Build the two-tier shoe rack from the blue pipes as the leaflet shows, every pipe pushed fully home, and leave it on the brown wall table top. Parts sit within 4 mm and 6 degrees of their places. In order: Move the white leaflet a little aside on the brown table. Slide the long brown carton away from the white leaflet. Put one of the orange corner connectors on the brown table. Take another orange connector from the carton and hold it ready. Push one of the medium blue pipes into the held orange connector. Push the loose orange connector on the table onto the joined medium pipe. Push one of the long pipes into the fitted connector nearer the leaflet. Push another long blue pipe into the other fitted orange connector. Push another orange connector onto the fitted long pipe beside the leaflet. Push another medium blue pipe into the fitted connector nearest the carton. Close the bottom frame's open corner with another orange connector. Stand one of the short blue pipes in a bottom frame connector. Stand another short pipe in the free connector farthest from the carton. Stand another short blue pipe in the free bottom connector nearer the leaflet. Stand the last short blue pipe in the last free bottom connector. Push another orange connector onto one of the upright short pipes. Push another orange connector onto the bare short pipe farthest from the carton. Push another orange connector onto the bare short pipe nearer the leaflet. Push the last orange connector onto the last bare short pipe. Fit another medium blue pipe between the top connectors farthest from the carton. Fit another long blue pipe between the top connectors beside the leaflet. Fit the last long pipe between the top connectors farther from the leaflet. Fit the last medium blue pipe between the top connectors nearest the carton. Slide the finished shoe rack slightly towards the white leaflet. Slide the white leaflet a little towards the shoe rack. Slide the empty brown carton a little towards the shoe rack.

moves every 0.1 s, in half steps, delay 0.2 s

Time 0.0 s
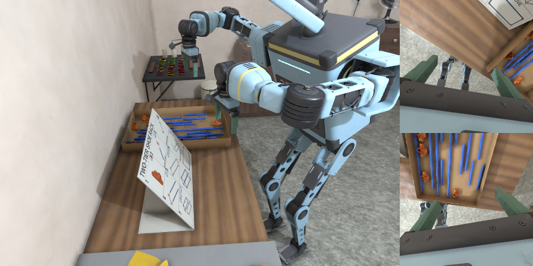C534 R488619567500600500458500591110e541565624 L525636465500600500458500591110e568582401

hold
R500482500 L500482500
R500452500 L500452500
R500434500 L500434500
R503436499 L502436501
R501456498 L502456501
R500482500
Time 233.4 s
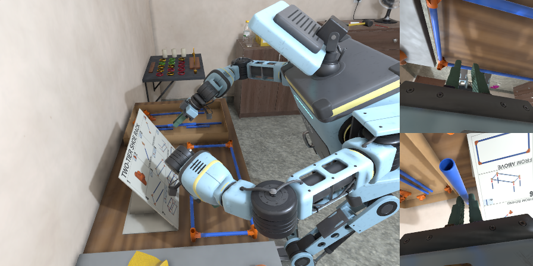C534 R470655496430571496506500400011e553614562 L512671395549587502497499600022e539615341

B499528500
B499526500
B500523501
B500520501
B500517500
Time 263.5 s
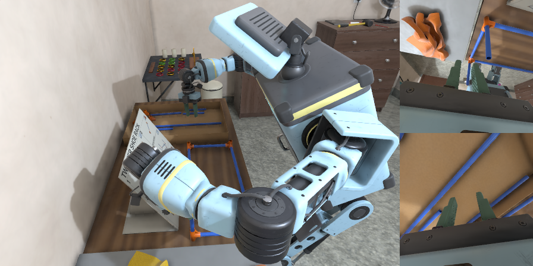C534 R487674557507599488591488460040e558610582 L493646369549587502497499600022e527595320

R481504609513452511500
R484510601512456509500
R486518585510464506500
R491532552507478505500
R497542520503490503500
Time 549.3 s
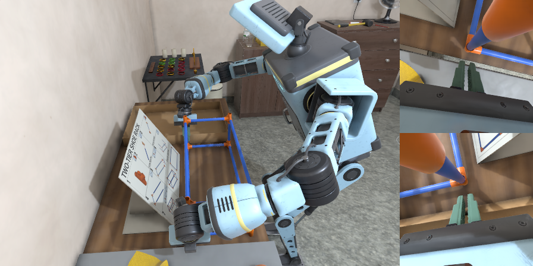C534 R482685510503593463400500493008e531627588 L490685371497593537600500507008e562604356

R530424501e501458526 L500412500
R537416499 L500402500
R539410500 L502398501
R537408499 L500400500
R537408499 L499416502
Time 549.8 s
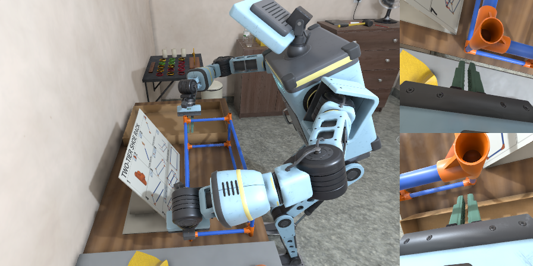C534 R489668510502593463400500494008e532617595 L490664371497593537600500507008e567595354

R537410499 L500438500
R537410499 L500466500
R537414499 L500490500
R530428499
R522446500
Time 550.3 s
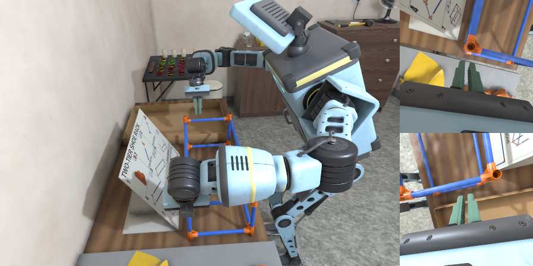C534 R499643510502593463400499494008e532606598 L490647371497593537600500507008e568592354

R513472501
hold
R500500500
hold
B501500500
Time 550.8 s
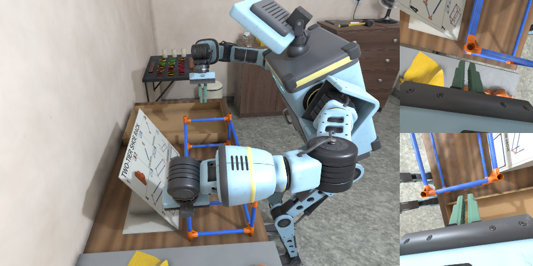C534 R504633510502593463400500494008e533603598 L490647371497593537600500507008e568592354

B507503500
B519509500
B532514500
B543519500
B550522500
B553524500
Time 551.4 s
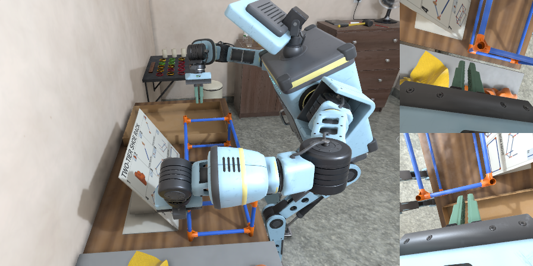C534 R494633505502593463400500494008e520603593 L480647366497593537600500507008e555592348

B552523500
B547521500
B539517500
B528512500
B514507500
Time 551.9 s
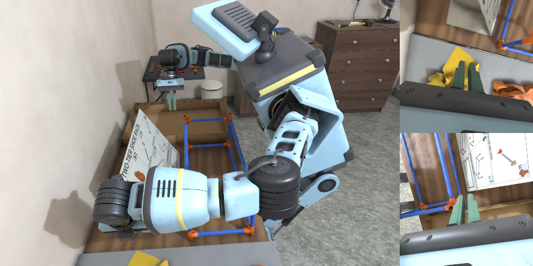C534 R465633492503593463400500494008e493603580 L451648353498593537600500507008e529592336

hold
hold
hold
hold
hold
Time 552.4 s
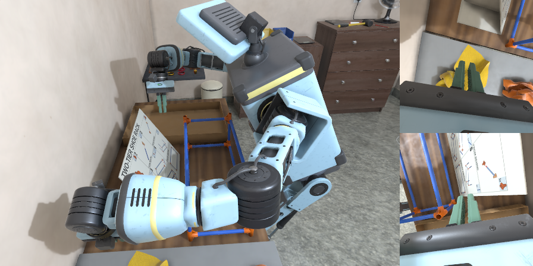C534 R461633490502593463400500494008e490603579 L447647351497593537600500507008e525592334

hold
hold
hold
hold
L500472500
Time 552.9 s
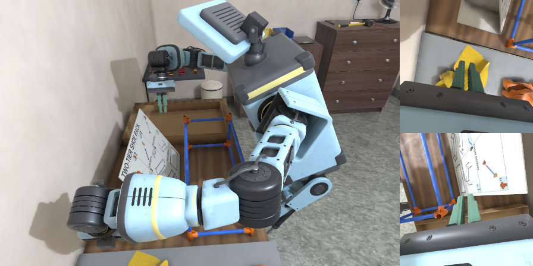C534 R461633490502593463400500494008e490603579 L447647351497593537600500507008e525592334

L500440500
L500418506
L498412516501500496536
L493422545505500491500
L489444573508498486500
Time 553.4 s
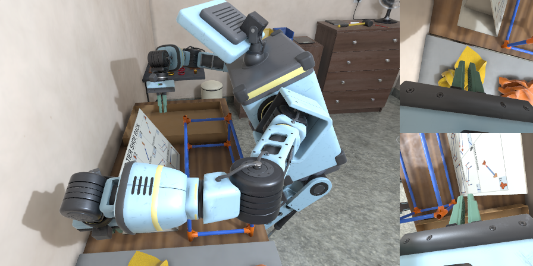C534 R461633490502593463400500494008e490603579 L447634352497593537600500507008e524587336

L484468590508498484500e458474531
L483484599511498483500e455480534
L483494600512498481500e453488538
L483498599512498481500
L484498601511500483500
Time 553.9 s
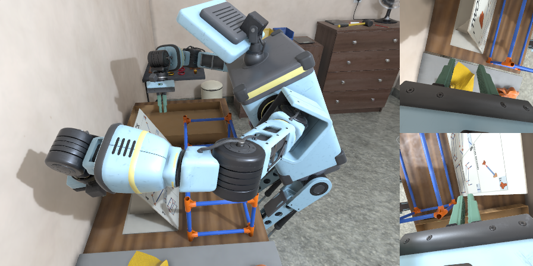C534 R461633490502593463400500494008e490603579 L443622374510589544599485508044e513581344

L484498601511500483500
L483498600509498482500
L483498600509498482500
L483498600511498483500
L483498599511498483500
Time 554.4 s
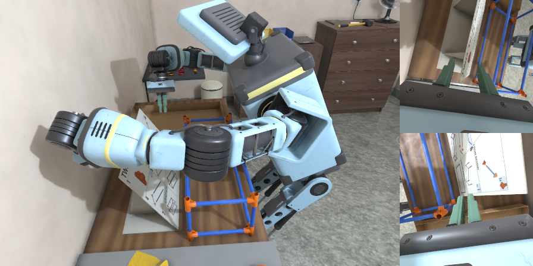C534 R461633490502593463400500494008e490603579 L439622399523583551595469507044e502581355

L485498595509498482500
L487502589508498484500
L497512568506500490500e479508537
L507520543e493504512
L507516520e501504498
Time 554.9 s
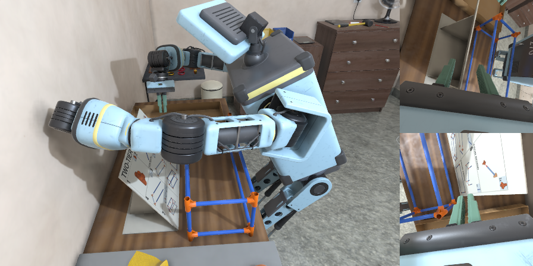C534 R460633490502593463400500494008e490603579 L435622428536572559588452505044e488584373

Le501500498
hold
L500500500
hold
hold
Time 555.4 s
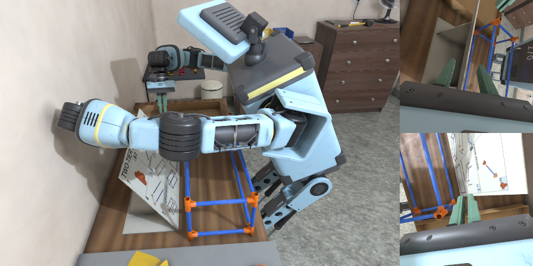C534 R461633490502593463400500494008e490603579 L436625432537572559587451505044e488584373

L508512512500498500500
L515524523
L515526523
L514524520
L512524520
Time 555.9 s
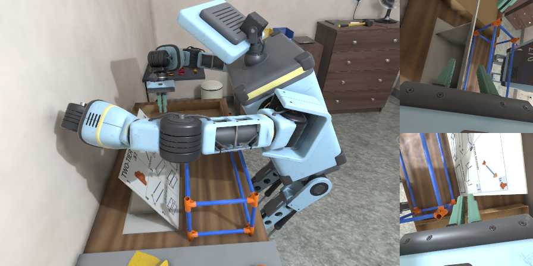C534 R461633490502593463400500494008e490603579 L438628435536572560587451505044e489585371

L509520516
L505512508
hold
L500500500
L500500500500500500460
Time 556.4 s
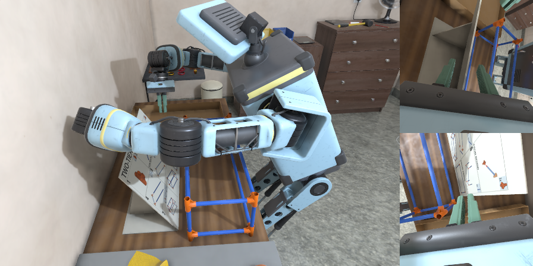C534 R461633490502593463400500494008e490603579 L441633439536572560587452505044e489587371

L500500500500500500460
L500500500500500500460
L500500500500500500472
hold
hold
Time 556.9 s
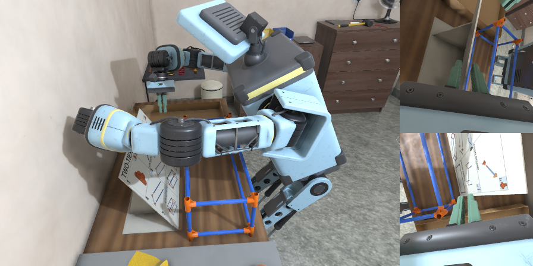C534 R461633490502593463400500494008e490603579 L441633439536572560587452505006e489587371

hold
L499500502499498502500
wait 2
L498502499
L498498499
L503484499
L509470499
